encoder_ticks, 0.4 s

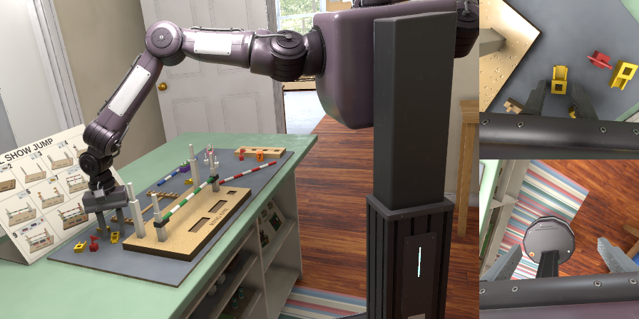R joints 122 36 -106 113 -84 25 165, 420 -135 1099, 0 0 -100, 0 -100 0, 110. L joints 129 67 118 71 29 32 119, 116 734 854, 0 0 -100, -2 100 0, 37. Torso joints 765. Base. Camera -910 472 1379, 93 -10 -34, -15 -98 -11
3436,2461,842,3335,1098,2330,3921,110,3521,2807,3385,2854,2378,2410,3403,37,765,0,0,2048

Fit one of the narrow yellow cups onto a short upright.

3436,2461,842,3335,1097,2330,3920,110,3506,2823,3413,2845,2360,2406,3391,37,765,0,0,2048
